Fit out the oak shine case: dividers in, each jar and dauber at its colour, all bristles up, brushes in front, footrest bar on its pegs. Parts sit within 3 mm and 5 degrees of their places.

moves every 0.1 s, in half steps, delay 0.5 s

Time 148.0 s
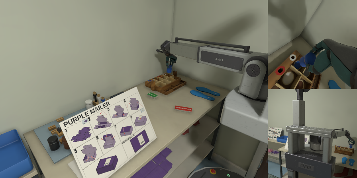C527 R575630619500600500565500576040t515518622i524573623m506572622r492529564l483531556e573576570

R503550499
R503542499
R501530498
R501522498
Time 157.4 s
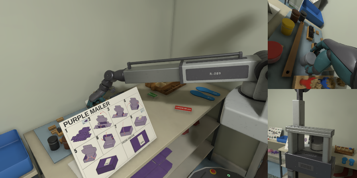C527 R436647477500600500406500466051t515514622i524578623m506581622r492531578l482532570e487592480

R502498501t501514497i499492499m500494498l502499496
R502488501t501512498r500499496
R503474499t501514497i499491499m500492498r500499496l502499496
R503454499i499490499r500499496l501499496
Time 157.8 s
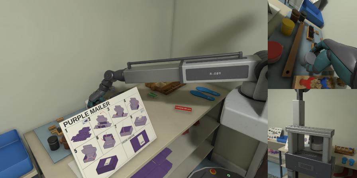C527 R436647477500600500406500466043t515516622i524575623m506574623r492531578l482532570e486592480

R503436499t501515497r500499496l501499496
R506416502r500499496l501499496
R510406506r500499496
R526408521498506499500r500499496l500500498
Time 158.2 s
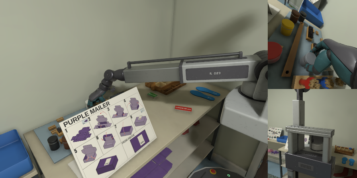C527 R436646477500600500406500466040t515518622i523573623m506573622r492530575l483531566e486591480

R544420535498512499500r500499496
R563446552500520500500
R576472563501526498500r500500496l500501499
R581488566501528498500
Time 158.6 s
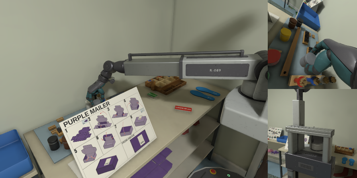C527 R436630478500600500406500466040t515517622i523573623m506572622r492529570l484530561e487579480

R582498568502528501500
R582500568500526500500
R582500568501526498500
R582500568501526498500r499501498l501501500
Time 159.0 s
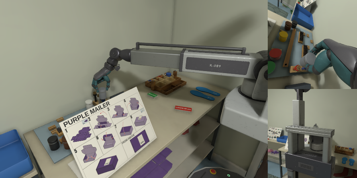C527 R449615489500600500402500480040t515517622i523572623m506572622r492528566l483530558e501563486

R582500568501526498500
R582500568502526501500
R582500568502526501500
R582500568501526498500
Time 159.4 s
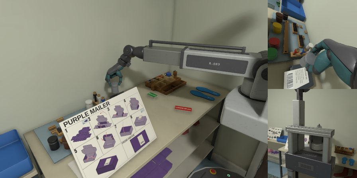C527 R465614502500600499400500498040t515517622i523572623m506572622r492528565l483531557e515563492

R582500568501526498500
R582500568501526498500
R582500568501526498500
R582500568503526499500
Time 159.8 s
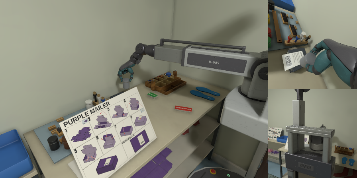C527 R483615518500600500402500518040t515517622i523572623m506572622r492529564l483531557e532563499

R580500568503526499500
R580500568501526498500
R582500568500528500500
R582500568500528500500
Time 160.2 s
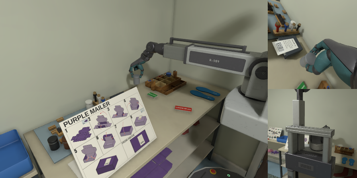C527 R501615533500600499407501538040t515517622i523572623m506572622r492529564l483531557e547563506

R582500568501526498500
R581500570503526499500
R581500570503526499500
R580500568501526498500
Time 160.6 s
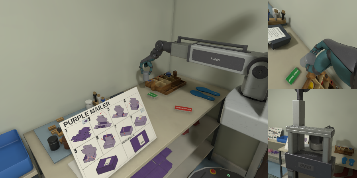C527 R518615548500600499417501556040t515517622i523572623m506572622r492529564l483531557e561563514

R580500568501526498500
R580500568501526498500
R582500568501526498500
R582500568503526499500
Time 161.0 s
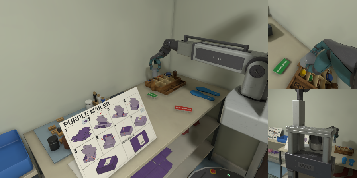C527 R537615564500600500430500572040t515517622i523572623m506572622r492529564l483531557e573563523

R580500568503526499500
R580502568501526498500
R580506568501528498500
R576520563500528500500
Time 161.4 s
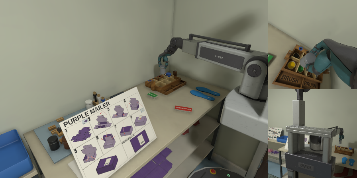C527 R557615581501600499448501585040t515517622i523572623m506572622r492529564l483531557e587563535

R566536555501526498500
R547550539503516499500
R526556521
R514548508
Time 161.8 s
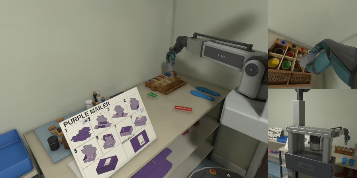C527 R572615595501600499464501593040t515517622i523572623m506572622r492529564l483531557e595563543

R504532502
R501516498
hold
R501500498
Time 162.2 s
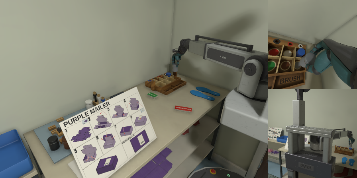C527 R585624605500600500479500598040t515517622i523572623m506572622r492529564l483531557e603570553

hold
hold
hold
R501500498
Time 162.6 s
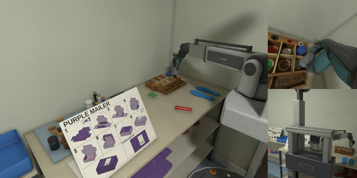C527 R586630606501600500478500598040t515517622i523572623m506572622r492529564l483531557e604576554

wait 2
R501506498497502503500
R501516498494502504500
R501530498496500505500
R500542500
R500550500499500502500
R501552498
R501544498
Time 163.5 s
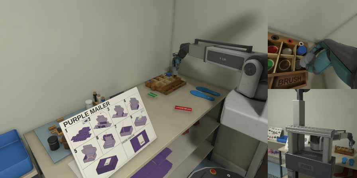C527 R585630606500600499479501598040t515517622i523572623m506572622r492529564l483531557e604577554

R501532498
R501522498
R503516499
R503508499
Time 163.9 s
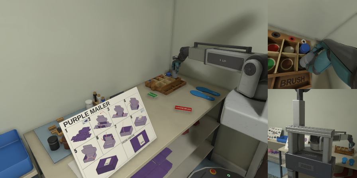C527 R585641606498600497479503598040t515517622i523572623m506572622r492529564l483531557e605586555

hold
hold
R501502498t500511498i500493499m500495499r500500499
Rt500504500i500498500m500498500l501500500
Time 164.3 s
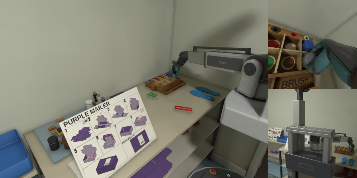C527 R585647606498600497479503598040t515517622i523572623m506572622r492529564l483531557e604591556

Rt500499500i500501500m500501500r499500500l499500500
Rr499500500l499500500
Ri500501500m500501500r499500500l501500500
Rt501500500i500501500m500501500r501500500l501500500
Rt500497500i500504500m500503500
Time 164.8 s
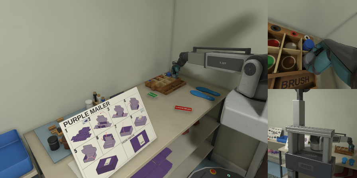C527 R585648606498600497479502598040t515517622i524572623m506572622r492529564l483531557e604591556

Rt500494500i499509500m500507500r500500503l500500502
Rt500495500i499511500m500507501r499501506l500500508
Rt500499500i500509499m500505500l500500510
R503498499t500502500i500502500l500500505
R501488498t500503500i501498500r500501503l500500505
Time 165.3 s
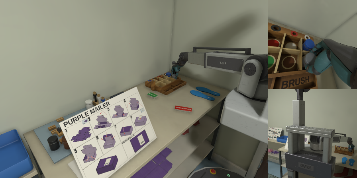C527 R585648606498600497479503598044t515515622i524574623m506574622r492529565l482531556e604591555

R499476497m500501500r500501503l501500505
R495458491r500501503
R488446482500498500500i500499500r500501503l500501502
R476446469503486499500r500500502l500501502
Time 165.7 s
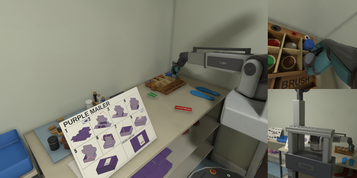C527 R585648606498600497479503598057t515511622i523585623m506581623r491530571l482531564e604591555

R464452457506472500500r500500502
R454462444508466501500l500501502
R447470435508464501500
R442472431507464503500
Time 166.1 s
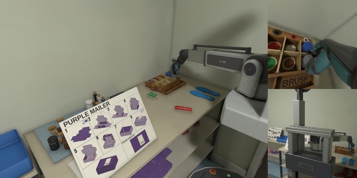C527 R584641605498600497479503598054t515513622i524583623m506582623r492531576l482531568e604587555

R442474431507464503500
R442474431508464501500
R442474431508462501500
R442474431506462502500
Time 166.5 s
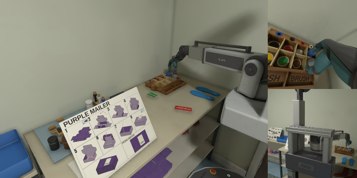C527 R575631595498600502459498591054t515513622i524582623m506582623r492531578l482532570e601578546

R442474431506464502500
R442474431507466503500
R439474427507468503500
R436474424506468502500
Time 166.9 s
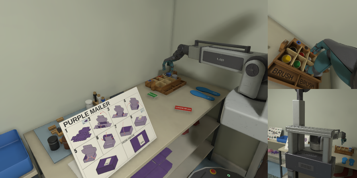C527 R561625580497600508436492576054t515513622i524582623m506582623r492531578l482532570e596574533

R436472424506468502500
R435474426506468502500
R437476427506466500500
R442480431506464500500
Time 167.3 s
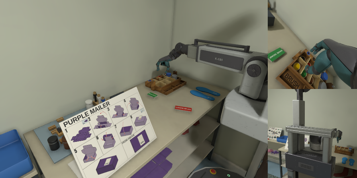C527 R548619564494599512418488556054t515513622i524582623m506582623r492531578l482532570e591570523

R448484438507464503500
R457490448507464503500
R464494455506462502500
R467500460506462502500
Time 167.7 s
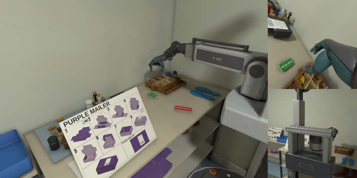C527 R533612548490598515407485533054t515513622i524582623m506582623r492531578l482532570e583566512

R467504460508464501500
R462508454508464501500
R457510448506464502500
R448514438506464502500
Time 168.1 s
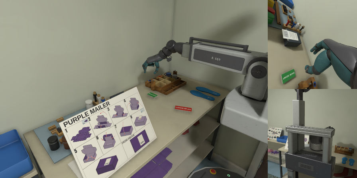C527 R522609535485597518401484505054t515513622i524582623m506582623r492531578l482532570e576564506

R440518430508464501500
R438520425508466501500
R436520424506468502500
R436522424506470502500
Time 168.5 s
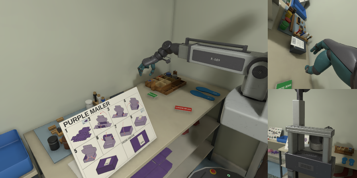C527 R513610525479596519404484477054t515513622i524582623m506582623r492531578l482532570e570564505

R437522427506470500500
R440522430506468500500
R442522431506466500500
R442520431506464502500
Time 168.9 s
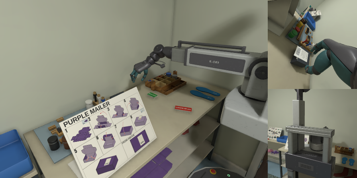C527 R499614509473595519414486451054t515513622i524582623m506582623r492531578l482532570e558567499

R443520433507464503500
R443520433508464501500
R443520433506464500500
R443520433506464502500
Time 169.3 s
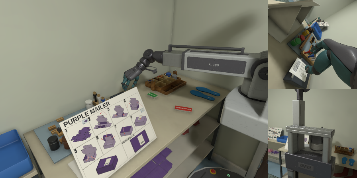C527 R485619493469594517428489431054t515513622i524582623m506582623r492531578l482532570e543571491

R443520433507464503500
R447524433508466501500
R457532435506468500500
R480540449504480502500
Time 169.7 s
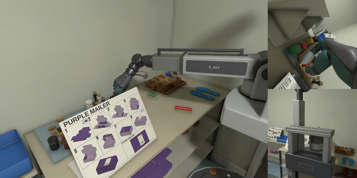C527 R471623478464592514450494413054t515513622i524582623m506582623r492531578l482532570e527574484

R500546463502492501500
R509538478
R506528490
R503514497
